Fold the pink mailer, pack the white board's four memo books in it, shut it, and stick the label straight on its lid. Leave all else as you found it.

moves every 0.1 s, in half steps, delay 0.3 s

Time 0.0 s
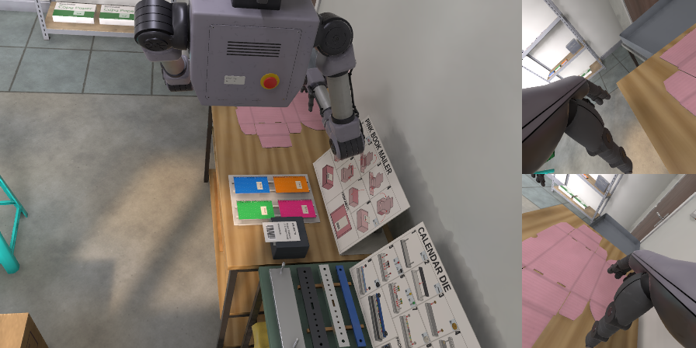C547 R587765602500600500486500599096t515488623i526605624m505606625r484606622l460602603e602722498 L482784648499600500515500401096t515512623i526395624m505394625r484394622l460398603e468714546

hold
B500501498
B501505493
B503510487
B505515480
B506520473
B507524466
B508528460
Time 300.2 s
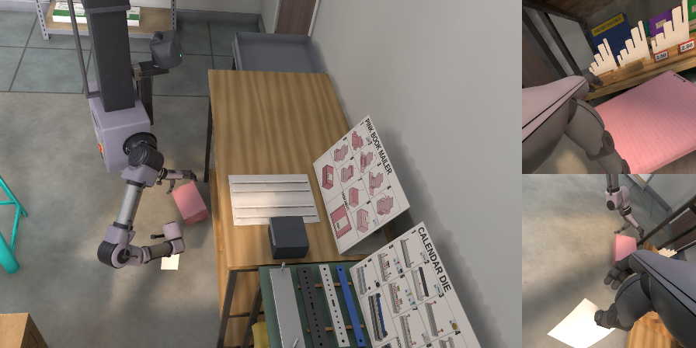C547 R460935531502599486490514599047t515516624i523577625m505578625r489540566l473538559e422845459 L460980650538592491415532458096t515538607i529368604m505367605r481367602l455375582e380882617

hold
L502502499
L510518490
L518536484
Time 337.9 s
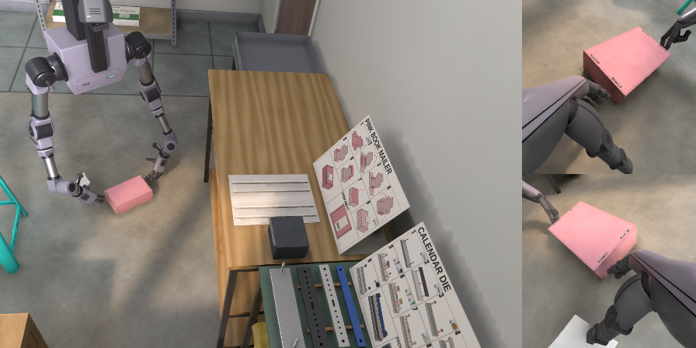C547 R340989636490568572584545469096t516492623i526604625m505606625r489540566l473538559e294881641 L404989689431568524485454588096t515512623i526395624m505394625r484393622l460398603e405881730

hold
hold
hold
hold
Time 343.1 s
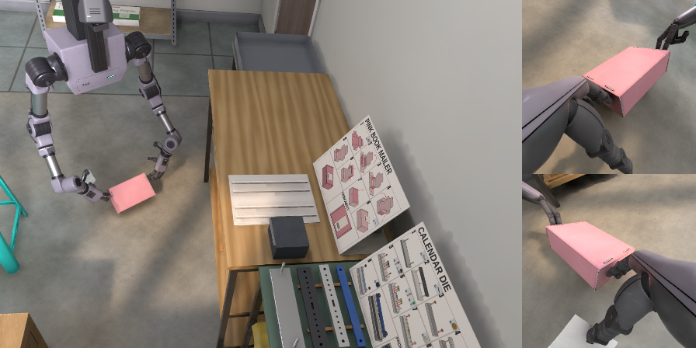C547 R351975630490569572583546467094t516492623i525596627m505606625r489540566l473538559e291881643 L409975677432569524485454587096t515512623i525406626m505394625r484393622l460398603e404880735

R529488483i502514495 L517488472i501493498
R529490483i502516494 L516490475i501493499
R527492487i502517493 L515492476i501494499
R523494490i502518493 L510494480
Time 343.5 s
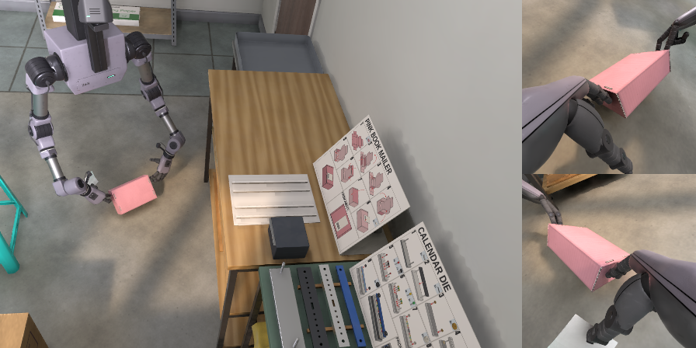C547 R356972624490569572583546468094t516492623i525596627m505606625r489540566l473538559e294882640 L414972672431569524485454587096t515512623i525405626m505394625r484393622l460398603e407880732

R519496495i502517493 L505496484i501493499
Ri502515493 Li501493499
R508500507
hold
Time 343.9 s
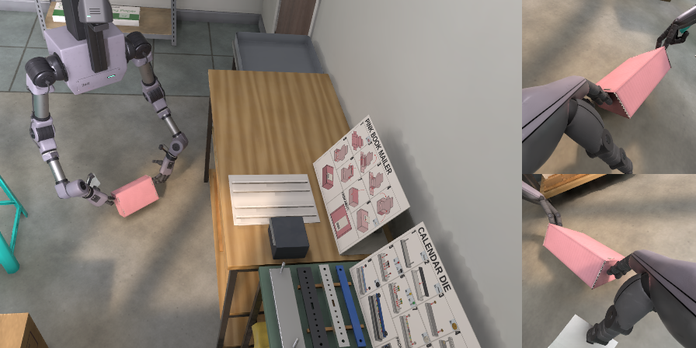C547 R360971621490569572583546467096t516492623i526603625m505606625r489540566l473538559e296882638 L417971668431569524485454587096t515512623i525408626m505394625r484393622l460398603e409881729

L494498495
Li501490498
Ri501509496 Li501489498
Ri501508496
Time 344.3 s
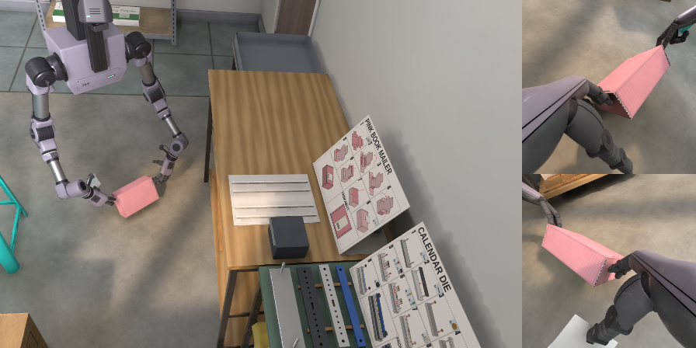C547 R360970620491569572583545467096t516492623i526608624m505606625r489540566l473538559e296882637 L418971668431569524485454587095t515512623i524410627m505394625r484393622l460398603e410881729

Ri501506497
Li501488498
R509500508i500503498 L495498494
R512500503i500502499 L500496487i501487498
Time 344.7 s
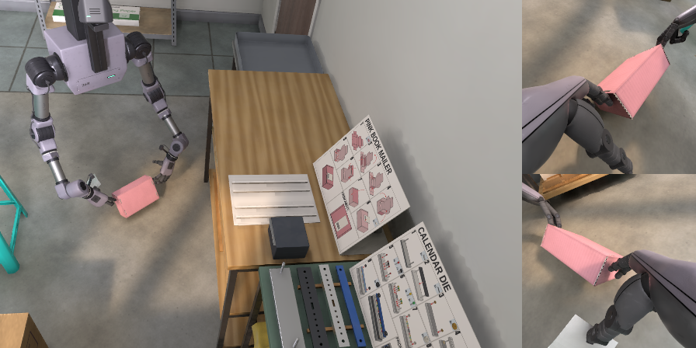C547 R360970620491569572583545467096t516492623i526610622m505606625r489540566l473538559e296882637 L418971668431569524485454587095t515512623i524411627m505394625r484393622l460398603e410881729

R519498495i500500501 L507496482
R524498489i500498501 L512496476
R525500486i500498501 L514498472
R526500485 L514500469i501488497
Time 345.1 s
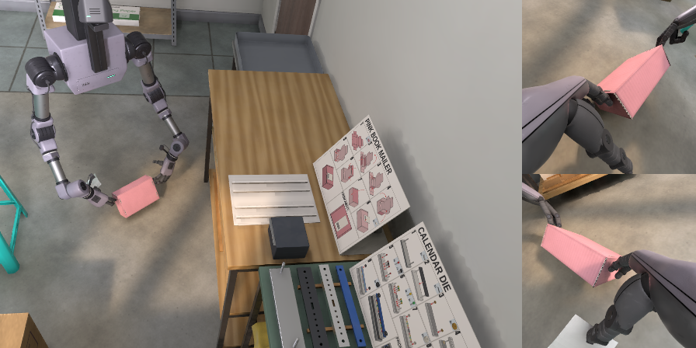C547 R361970619491569572583545467096t516492623i526607623m505606625r489540566l473538559e297882636 L419971667431568525485454587096t515513623i524410627m505394625r484393622l460398603e411881727

R527502482i500500501 L515502471
R527504482 L514504472
R526506485i500503499 L513506475i501488498
R523508487 L513508475
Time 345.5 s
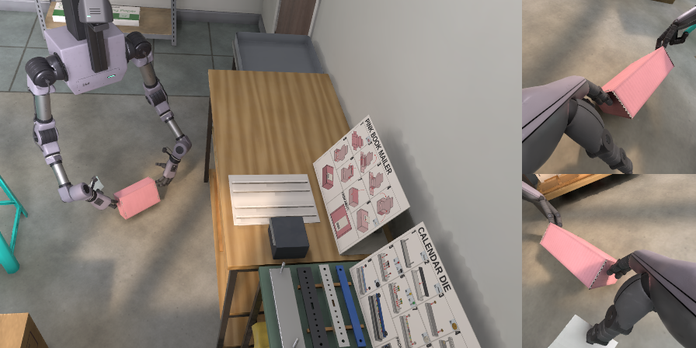C547 R365971615491569572583546467096t516492623i525600626m505606625r489540566l473538559e301883633 L423971663431568524485454587096t515513623i524409627m505394625r484393622l460398603e414881724

R520508490i501506498 L510508477i501490499
R518506494 L505508484
R514504499 L500506487i501493499
R510502503
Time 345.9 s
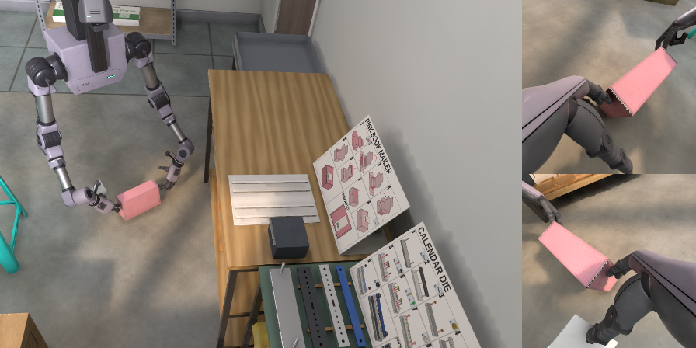C547 R370972610490569572583546467095t516492623i525597626m505606625r489540566l473538559e307883627 L428972657431569524485454588096t515513623i525406626m505394625r484393622l460398603e419881716

R508500507
hold
hold
hold
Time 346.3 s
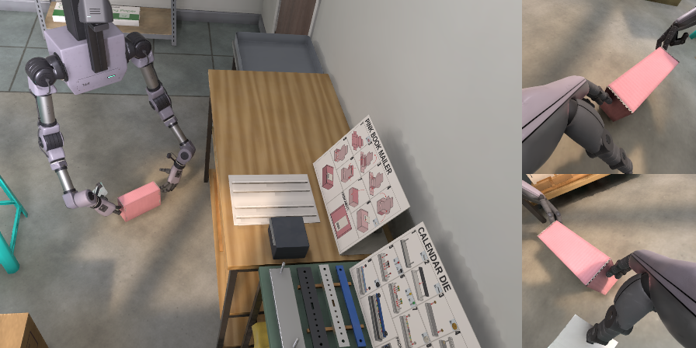C547 R372973609490569572583546467095t516492623i525596626m505606625r489540566l473538559e309883625 L429973656431569524485454588096t515513623i525406627m505394625r484393622l460398603e420881714

hold
hold
hold
hold
Li501492498
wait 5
Li501493498
hold
Ri501507498 Li501494499
hold
Li501495499
Li501495499
Ri501506499
hold
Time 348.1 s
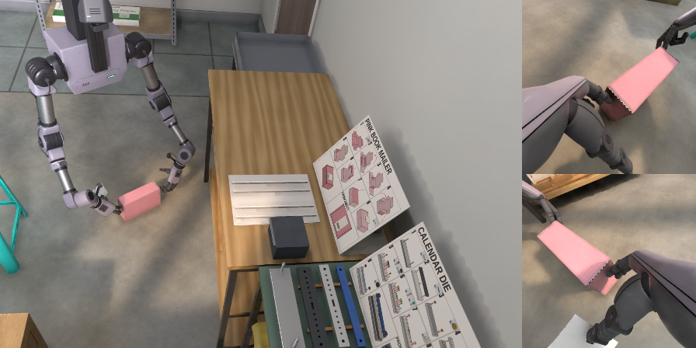C547 R372973609490569572583546467095t516492623i525596626m505606625r489540566l473538559e309883625 L429973656431569524484454588096t515513623i525406627m505394625r484393622l460398603e420881714

Ri501505499
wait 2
Li501494499
hold
L493500498
R500498503 L500500503
R493498498 L509500511
R486500491 L515500516i500496500
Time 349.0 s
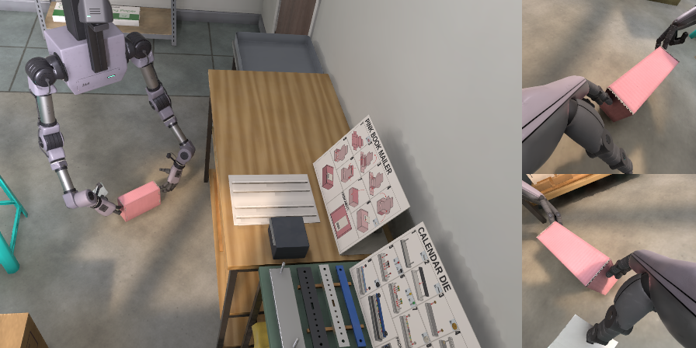C547 R372973609490569572583546467094t516492623i525596627m505606625r489540566l473538559e310883625 L429973656431569524485454587096t515513623i525408627m505394625r484393622l460398603e420881714

R479500483i500503499 L519500515i500495499
R471494482i500504499 L519486511499498498500i501494499
R465486484 L518468507496492498500i501494498
R451476489i500502500 L510452507495488496500i500496499
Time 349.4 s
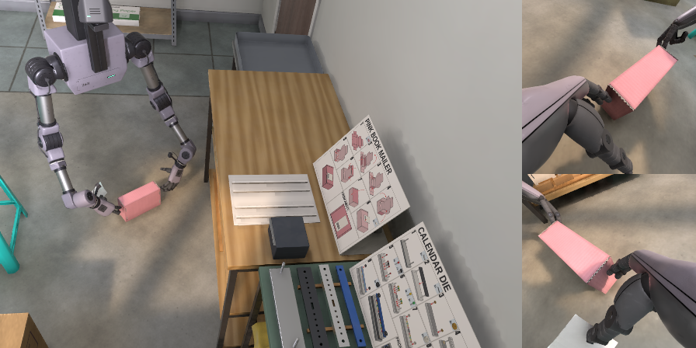C547 R370973608490568572583545469096t516492623i526601625m505606625r489540566l473538559e308882623 L431973659431568524486454588096t515513623i525402626m505394625r484393622l460398603e422880714

R444468495i500501500 L505444506494486495500
R439462496 L488450494491484492500
R442460497 L469466476490482490500
R446460491 L452478451489480489500
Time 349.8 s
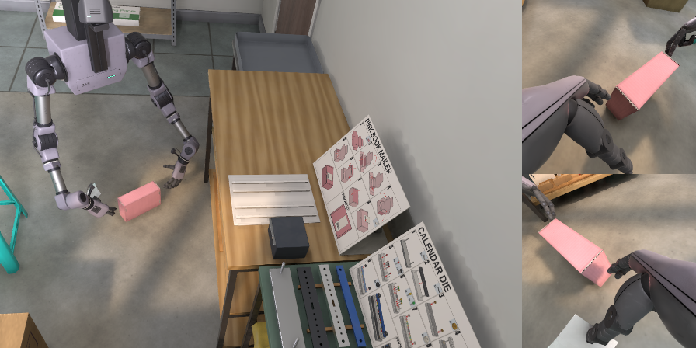C547 R363970604490569572584545469096t516492623i526605624m505606625r489540566l473538559e302882624 L435967660431570519480457588096t515513623i526395624m505394625r484393622l460398603e421880722

R449462489 L441486432489480489500
R451464489 L441490429489482486500
R454466492 L447494437489482486500
R456464496 L454500452489482486500
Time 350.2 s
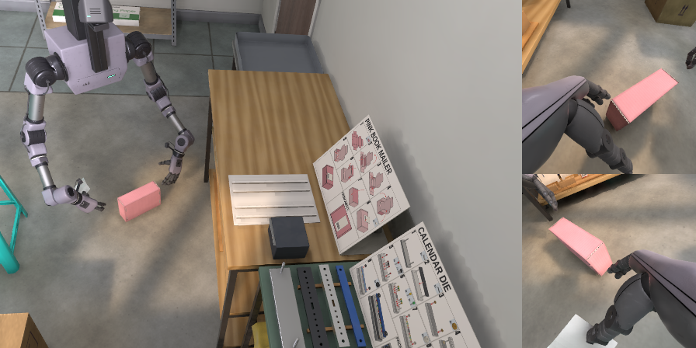C547 R349960603490569572584545468096t516492623i526606624m505606625r489540566l473538559e285878626 L428958652437577503463466587096t515513623i526394624m505394625r484393622l460398603e408881731

R458464497 L461506469492484486500
R459464496 L465514477495484486500
R461464495 L466522476496486488500
R460464493500498500500 L466532476496488488500
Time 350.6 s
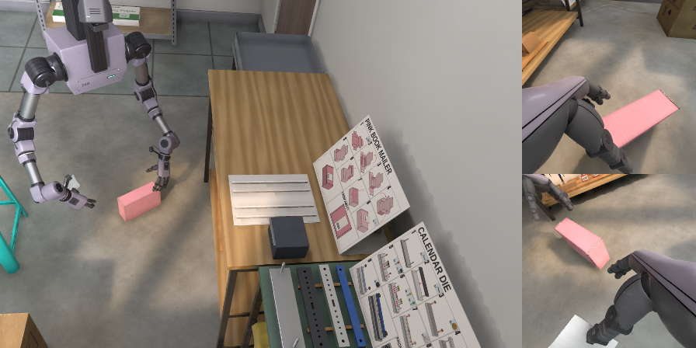C547 R339952601490569572583545468096t516492623i526606624m505606625r489540566l473538559e274873625 L417958639446583489449478583096t515513623i526394624m505394625r484393622l460398603e393881728

R462464494 L469540476496488488500
R475474497 L479532486498490491500
R489490499 L491514494
hold
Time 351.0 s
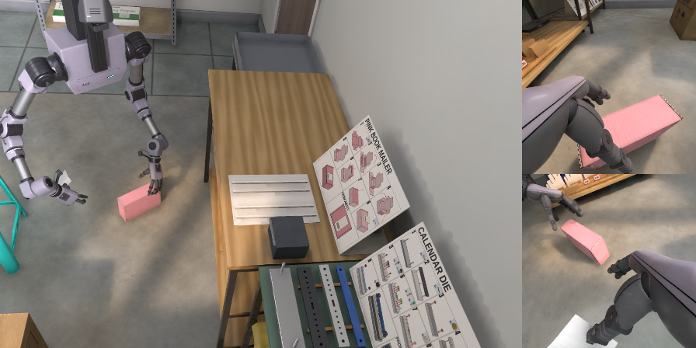C547 R330944600490569572584545469096t516492623i526606624m505606625r489540566l473538559e263867623 L410964634455587481439486578096t515513623i526394624m505394625r484393622l460398603e383881724

hold
R504500502
L500500500
hold
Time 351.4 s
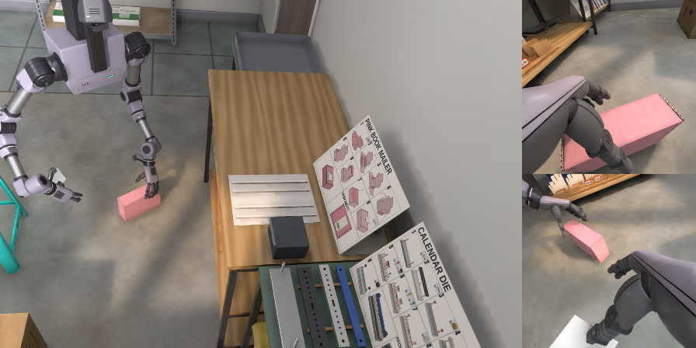C547 R327942600489569572584545469096t516492623i526606624m505606625r489540566l473538559e262865622 L408967632458588479436488576096t515513623i526394624m505394625r484393622l460398603e382881723

hold
hold
hold
hold
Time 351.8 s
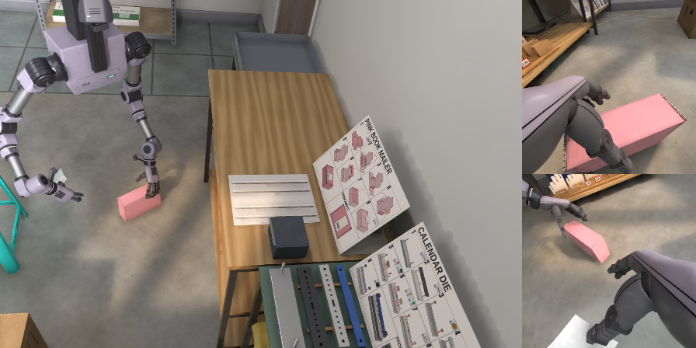C547 R328942600489569572584545469096t516492623i526606624m505606625r489540566l473538559e262865623 L408967632458588479436488576096t515513623i526394624m505394625r484393622l460398603e382881723

hold
hold
hold
hold
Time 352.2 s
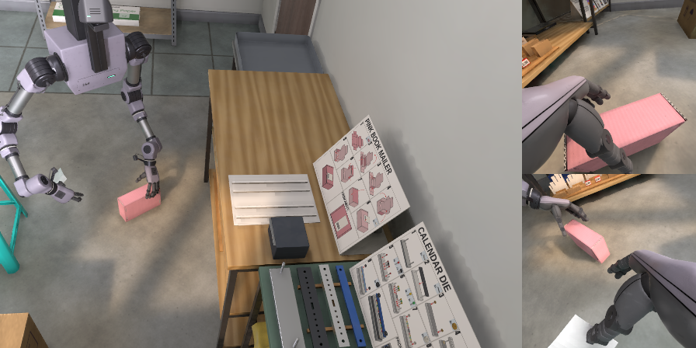C547 R328942600489569572584545469096t516492623i526606624m505606625r489540566l473538559e262865623 L409967632458589479436488576096t515513623i526394624m505394625r484393622l460398603e382881723

hold
hold
hold
hold
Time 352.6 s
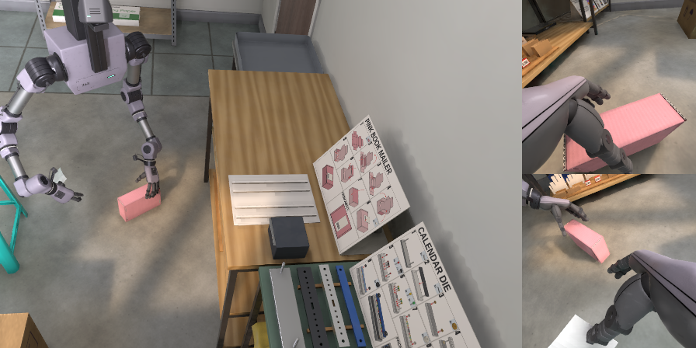C547 R328942600489569572584545469096t516492623i526606624m505606625r489540566l473538559e262865623 L408967632458588479436488576096t515513623i526394624m505394625r484393622l460398603e382881723

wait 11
L500512500496500501500t500498501i500502501m500502501r500502500l500501501
L500526500492500499500
L501530502492498499500t500499500i500501500m500501500r500501500
L500530503492498499500t500499500i500501500
L498530501492498499500i500499500
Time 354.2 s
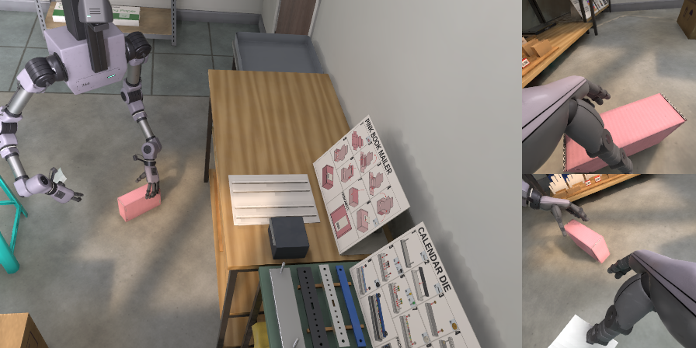C547 R328942600489569572584545469096t516492623i526606624m505606625r489540566l473538559e262865623 L409969632458588477436489576096t515512623i526395625m505395625r484395622l461399604e383881721

L500530500493498498500i500498499m500501500r500501500
L501530502493498498500
L498530504493498498500
L494522509t500498501
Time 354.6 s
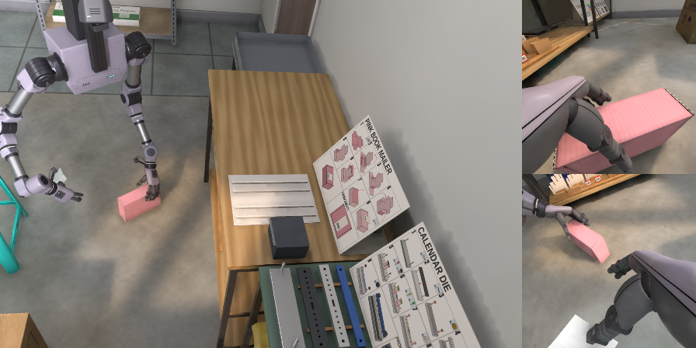C547 R328942600489569572584545469096t516492623i526606624m505606625r489540566l473538559e262865623 L409974632459587472435494576096t515511623i525400626m505395625r484395622l461401605e383882718

Li500498499m500503500r500503500l500501500
Li500502499m500507500r501506500
Lt498497501i500505499m500510500r501509500
L491510512i499506499m500510500r501510500
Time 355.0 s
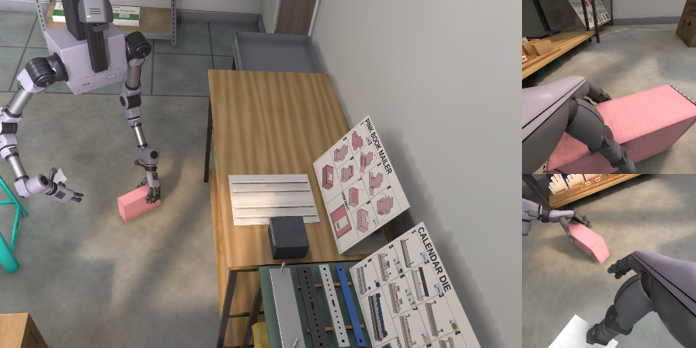C547 R328942600490569572584545469096t516492623i526606624m505606625r489540566l473538559e262865623 L410978631462587468435499576096t518515622i525401626m505397625r484396622l461399604e383882713

Lt497497501i499507499m500510500r501510500
Li499508500m500510500r501510500
Li499509500m500511500r501511500
Li499510500m500511500r501511500
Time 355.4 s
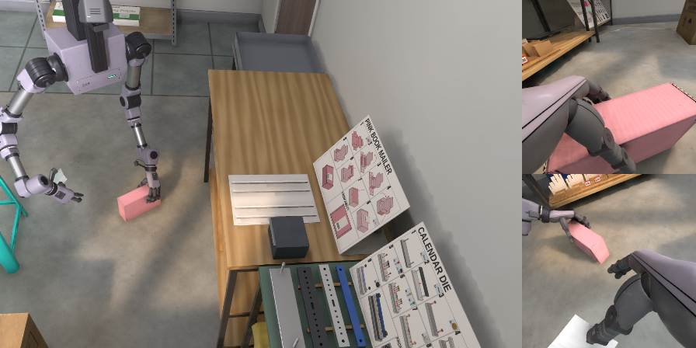C547 R328942599490569572584545469096t516492623i526606624m505606625r489540566l473538559e262865623 L410979631462587469435499576092t518515622i525408626m505408625r485408622l461401605e383882713

Li499510500m500505500r500505500
Li500504500m500501500r500504500
Lt497491503m500502500r500501500l500502501
Lt498478505i499508499m500505499r500502499
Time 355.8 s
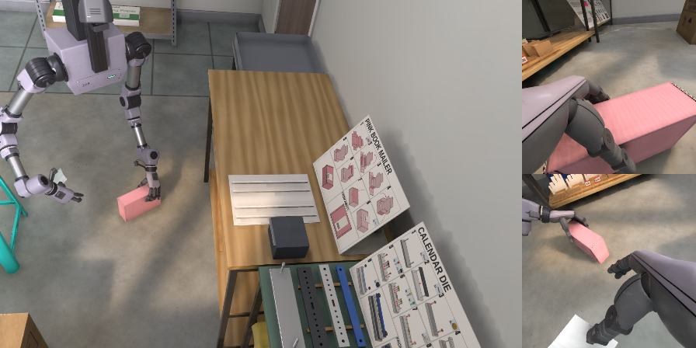C547 R328942599490569572584545469096t516492623i526606624m505606625r489540566l473538559e262865623 L410979631462587469435499576080t518515622i523420626m505421625r486421622l461401605e383882713

Lt498465506i499515497m500509498r500504499l500502501
Lt498461505i499517497m500510498r500505499l500502501
L490508510498496507500t498464504r500504500
Lt498465503l500502501
